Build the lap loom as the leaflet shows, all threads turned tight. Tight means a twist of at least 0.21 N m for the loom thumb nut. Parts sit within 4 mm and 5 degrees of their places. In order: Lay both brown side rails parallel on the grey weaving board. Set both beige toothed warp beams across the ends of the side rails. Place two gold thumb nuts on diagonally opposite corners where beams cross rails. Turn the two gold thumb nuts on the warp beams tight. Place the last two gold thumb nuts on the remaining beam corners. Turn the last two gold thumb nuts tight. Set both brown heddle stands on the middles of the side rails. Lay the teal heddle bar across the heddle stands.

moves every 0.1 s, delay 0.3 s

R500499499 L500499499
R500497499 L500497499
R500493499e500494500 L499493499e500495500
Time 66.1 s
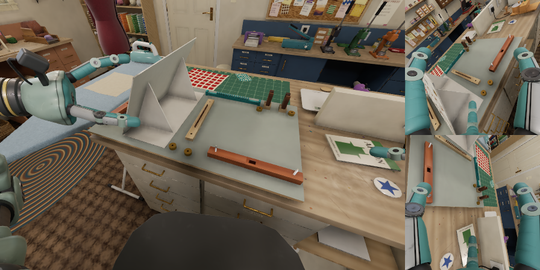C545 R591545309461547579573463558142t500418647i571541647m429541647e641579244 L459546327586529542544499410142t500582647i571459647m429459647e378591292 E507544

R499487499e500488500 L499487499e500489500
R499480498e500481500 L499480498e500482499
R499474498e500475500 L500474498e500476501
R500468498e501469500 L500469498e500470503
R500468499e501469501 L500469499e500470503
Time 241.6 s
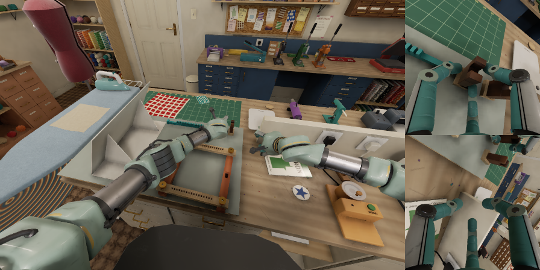C545 R567628375496564576524426563040t500472646i524514647m475514647e622578286 L524645419517559579559430540038t500527647i523487647m476486646e466595322 E507544

Lt500495500i495503500m504502500
Lt500499500i499501499m504502500
Lm505502500
Lm505502500
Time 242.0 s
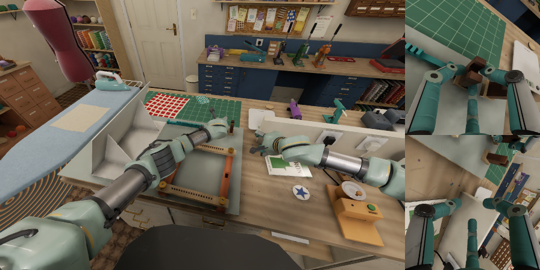C545 R567628375496564576524426563042t500471646i525515647m475514647e622578286 L524645419517559579559430540027t500521647i518490647m480489647e466595322 E507544

Lm505503500
Lm506503500
Lt500496499i495502498m504502498
Lt500493497i491505496m507503495
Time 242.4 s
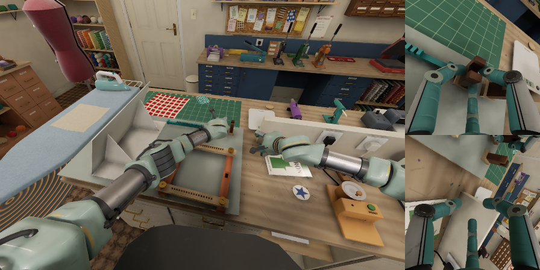C545 R567628375496564576524426563042t500471646i525515647m475514647e622578286 L524645419517559579559430540025t500521647i519489647m483491647e466595322 E507544

hold
L498494498m506502497
L498486498t500497499
L497475496t500499500i494503498m502499500
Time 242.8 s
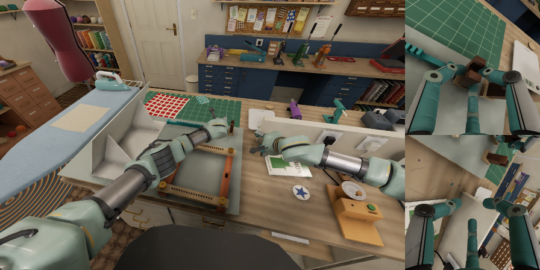C545 R567628375496564576524426563042t500471646i525515647m475514647e622578286 L524645419517559579559430540020t500518646i519489647m487494646e466595322 E507544

L496465493
L490466482500501500500
L480474469i494504497m503499499
L471485456m504499499
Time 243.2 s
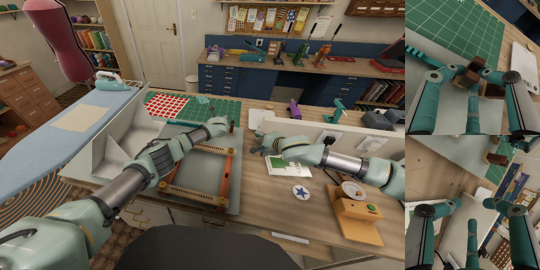C545 R567628375496564576524426563042t500471646i525515647m475514647e622578286 L524640419517559579559430540019t500517646i519489647m487495645e462594323 E507544

L467491450501501500500t500498499i493505497
R495499502501502501500 L466493448501502500500t500497499i492505497m505500498
R489500507501504502500 L467495448
R479502515501508503500e477510522 L467495449
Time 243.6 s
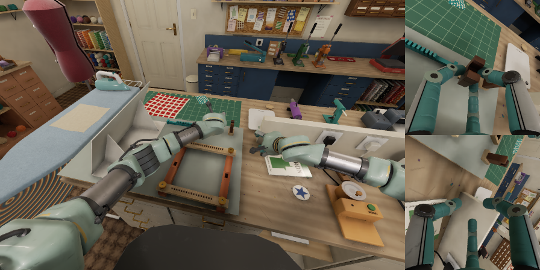C545 R567628375496564576524426563042t500471646i525515647m475514647e623578286 L516631406518559579560430539019t500517646i519489647m487495645e445600322 E507544

R470503523501511504500e465512532 L467496449499501500500
R462505530502515506500e453517537 L467496449m505499498
R456506536503517507500e442521539 L467497450500502500500i492505496
R452507538504518508500e434522538 L470497453
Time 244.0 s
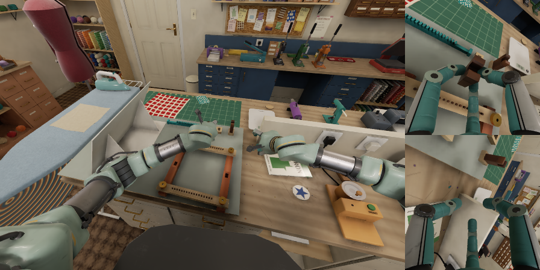C545 R563629379499563577530426561042t500471646i525515647m475514647e616581292 L506629390519558579561430537019t500517646i519489647m487495645e429608315 E507544

R451507538504519508500e429521534 L473497458
R457508537504517507500e431517528 L479497466
R467510535504514506500e438511522 L485497474
R480512530503509504500 L491498483
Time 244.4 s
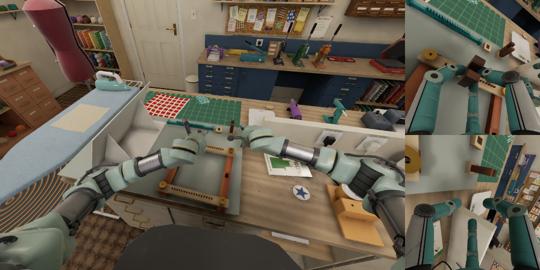C545 R548632392509561578548428551042t500471646i525515647m475514647e595588305 L495629373521558579561430536019t500517646i519489647m487495645e416612307 E507544

R492512524503505503500 Lt500499500i494504498m503498500
R500508515 L500498496500501501500
R502504507
L501498499t500499499i493505497
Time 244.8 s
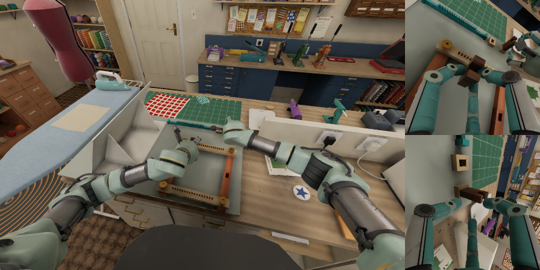C545 R537636405518559579560430539042t500471646i525515647m475514647e578591311 L490628365521558578561430536019t500517646i519489647m487495645e412613303 E507544

L501498499500500500500i494504497m503500499
hold
hold
L500499499
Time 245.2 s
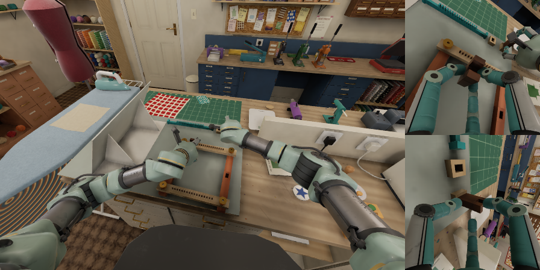C545 R537638408518558579561430538042t500471646i525515647m475514647e575592311 L490628364521559578562430536019t500517646i519489647m487494646e412613304 E507544

hold
R503499498
hold
hold
hold
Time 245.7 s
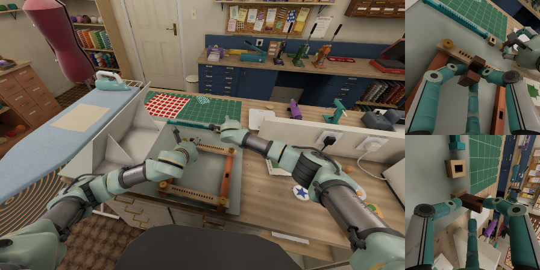C545 R537638408518558579561430538042t500471646i525515647m475514647e576592311 L490628364521559578562430536019t500517646i519489647m487495646e412613304 E507544

R501503504499500499500
R502508510
R503512515
R505513516
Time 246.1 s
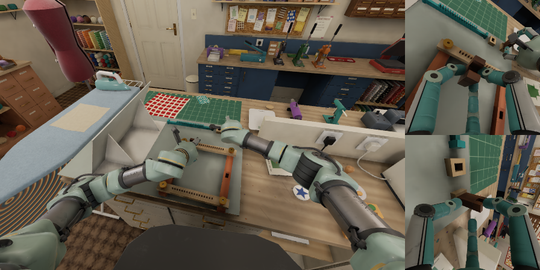C545 R538638408518558579561430538042t500471646i525515647m475514647e576592311 L490628364521559578562430536019t500517646i519489647m487495646e412613304 E507544

R504511514
R504509512
R502505507
hold
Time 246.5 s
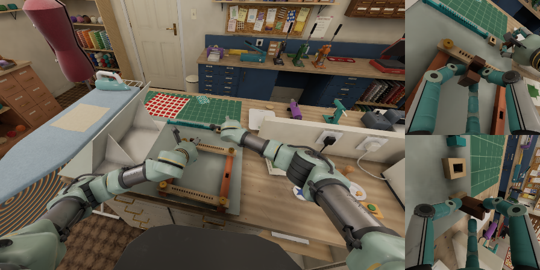C545 R539643413519559579560430538042t500471646i525515647m475514647e570592313 L490628364521559578562430536019t500517646i519489647m487495646e412613304 E507544

hold
hold
hold
hold
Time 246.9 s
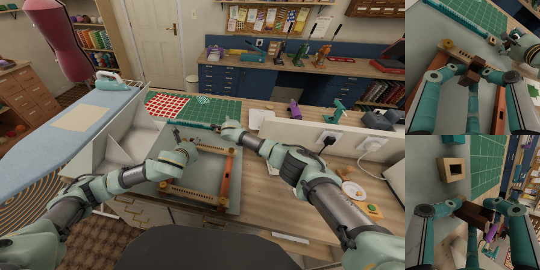C545 R540645416519559579560430538042t500471646i525515647m475514647e567592313 L490628364521559578562430536019t500517646i519489647m487495646e412613304 E507544

Rt500504500i496497500m504498500
R501498498
Rt500504500i496497500m504498500
Rt500504500i495497500m505498500
Rt500504500m504498500
Rt500504500i495498500m504497500
Rt500504500i495498500m504497500
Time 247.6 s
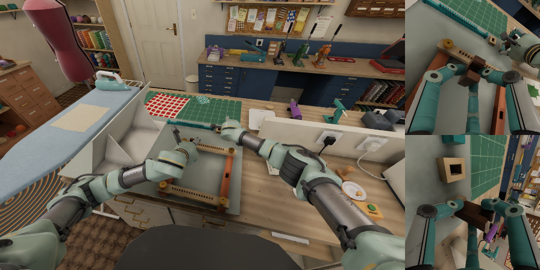C545 R540645416519559579560430538034t500475646i521512647m478512647e567592313 L490628364521559578562430536019t500517646i519489647m487495646e412613304 E507544

Rt500504501i495497500m500499500
Rt500504500i500500499
Rt500505500m500500499
Rt500506499
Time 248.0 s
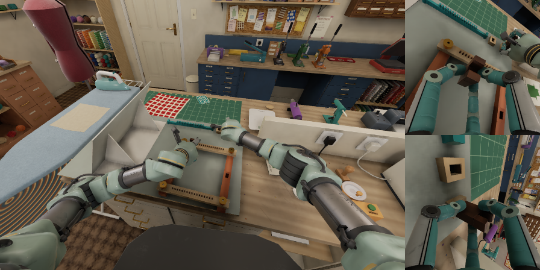C545 R540645416519559579560430538025t500479647i517509647m481511647e567592313 L490628364521559578562430536019t500517646i519489647m487495646e412613304 E507544

Ri501501500
Rt500506500
Rt500506500
Rt500506499
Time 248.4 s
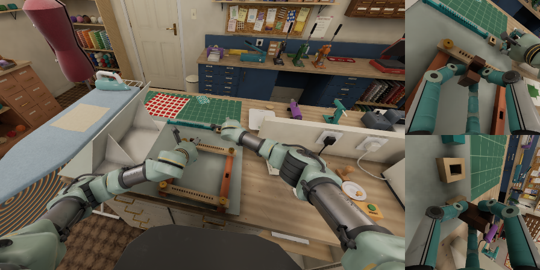C545 R540645416519559579560430538024t500484647i517510646m480512647e567592313 L490628364521559578562430536019t500517646i519489647m487495646e412613303 E507544

Rt500508499
Rm502498499
Rt500507499m502498499
Rt500504498i499500500m504497498
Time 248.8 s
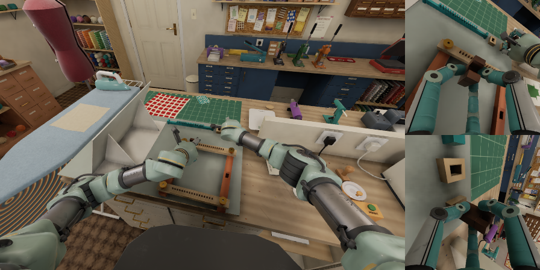C545 R540645416519559579560430538023t500487648i518510646m478513648e567592313 L490628364521559578562430536019t500517646i519489647m487495646e412613304 E507544

Rt500506496i495497498m509494496
Rt500507496i493496497m511493496
hold
R501494498m510493496 L496499497
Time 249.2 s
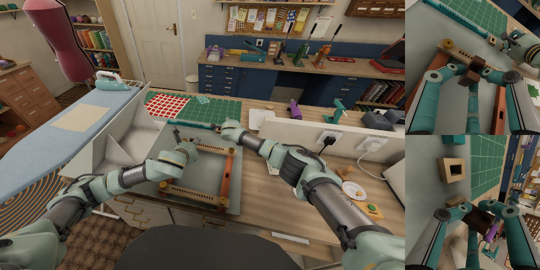C545 R540645416519559579560430538020t500491647i515509646m478514647e567592313 L490628364521559578562430536019t500517646i519489647m487495646e412613303 E507544

R501485498 L488500495
R501473496e509487504 L476503492
R499462492e515483504 L465504490
R497458481t500505498i501501501m508493497 L459509488500500499500
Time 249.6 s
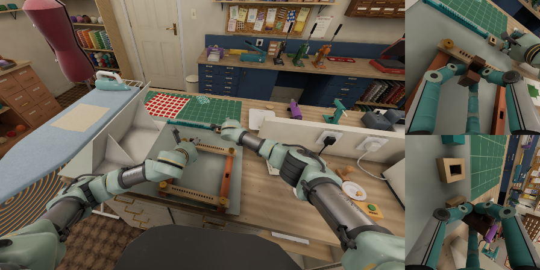C545 R540644416519559579560430538015t500491647i511506643m478514648e568591313 L488628364521559578562430536019t500517646i519489647m487495646e410613303 E507544

R493461465t500503498i502502501m506494497 L460513488
R491471450 L469517490
R489482441500501500500t500504498i500501500m507493497e524511488 L482519494
R489492438t500505498i499499500e518516487 L493516497
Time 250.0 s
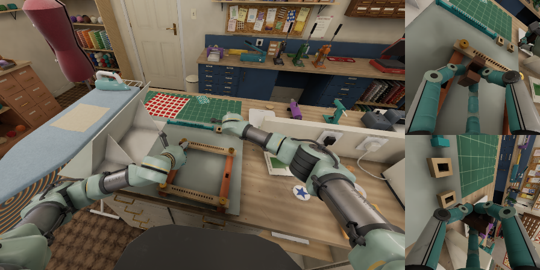C545 R539631411519559579560430538015t500492647i512506644m479514647e576587313 L475632361521559578561430536019t500517646i519489647m487495646e396609295 E507544

R489497437t500506497i498499499m507493497e513519486
R489500436e508524484 L501502499500499500500
R488499436500501500500
R487499436m508493497e493543475
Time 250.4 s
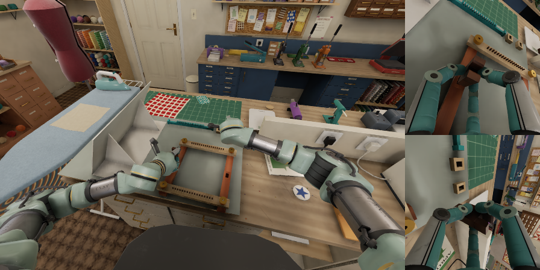C545 R535626390519559579560430538015t500492647i512506644m480514647e585592309 L470637359521559578561430536019t500517646i519489647m487495646e391608291 E507544

R487500436e481559466
R487502436500502500500e471570455
R488507438e464570446
R490513444500502500500e465560444
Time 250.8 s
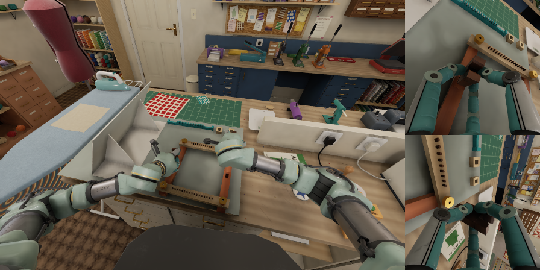C545 R530626368519559579560430538014t500492646i512506644m480514647e584606300 L470638359521559578561430537019t500517646i519489647m487495646e391609291 E507544

R492521454e475545449
R495524468e488528463
R498524483t500503499i501502501m505493497 Li495504498m504498499
R500518493
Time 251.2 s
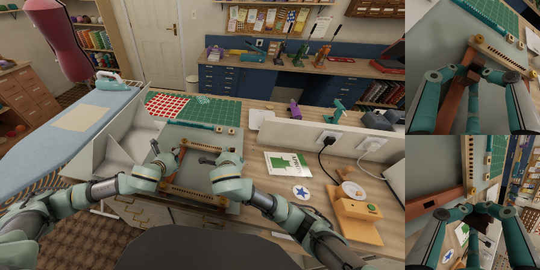C545 R526631347520559578561430537014t500492646i512506644m480515647e573628281 L470638360521559578561430537019t500517646i519489647m487495646e392609291 E507544

hold
Rt500504498 Li493503498m502500499
hold
hold
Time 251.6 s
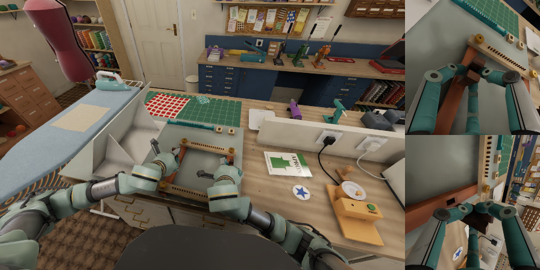C545 R526637344521559578561430537016t500491647i512507644m479514647e573632275 L470638360521559578561430537019t500517646i520490647m487494645e392609292 E507544

hold
Ri500499500
L503499500
Ri501500500m505495498
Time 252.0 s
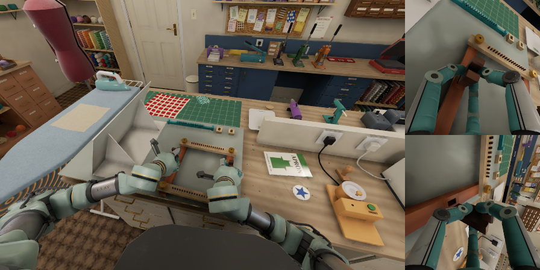C545 R526637344521559578561430537016t500491647i513507645m479514647e573632275 L470638360521559578561430537019t500517646i519489647m487495645e392609292 E507544

hold
hold
R499500499500503501500 L501499498500499503500
R497502500500507503500 L501500498500497505500
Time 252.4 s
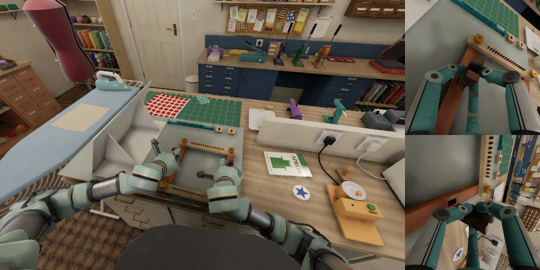C545 R526637344521559578561430537016t500491647i513507645m479514647e573632275 L471638360521559578561430537019t500517646i519489647m487495645e392609292 E507544

R495504501500509503500 L502501498500496506500
R496504502501509503500 L502501498500495506500
R497504501e486505495 L502502498i495504497m504499499
R499505500e493504494 L501503498
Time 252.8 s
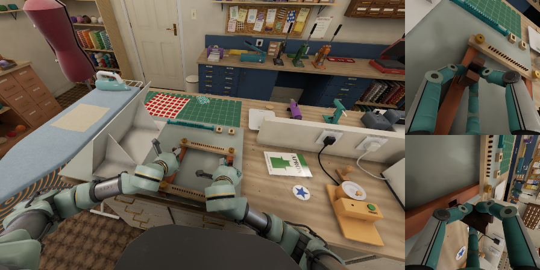C545 R525638345524560577565432533016t500491647i513507645m479514647e568633274 L470638360516559579563432538019t500517646i519489647m487495645e395611293 E507544

R501507499 L500506498
R501508498 L500508498
R501508499 L501509498
R501508499 L501508499
